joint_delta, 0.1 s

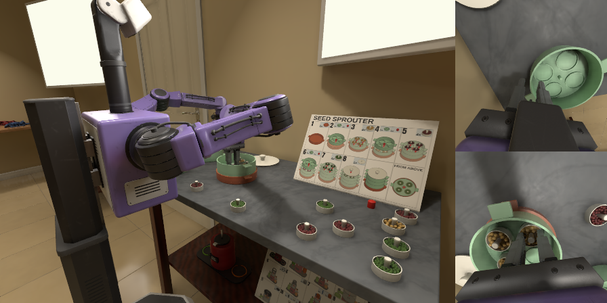R joints 105 22 78 99 -47 -99 27, 454 -11 76, 0 0 -100, -98 21 0, 26. L joints 115 31 47 57 -27 -95 -63, 642 320 96, 0 0 -100, -96 28 0, 26. Torso joints 644. Base. Camera -106 -715 396, 58 76 -28, 79 -61 -4

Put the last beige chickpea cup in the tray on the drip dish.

R507500502499509495501500 L500500500501500500500500 B500500500
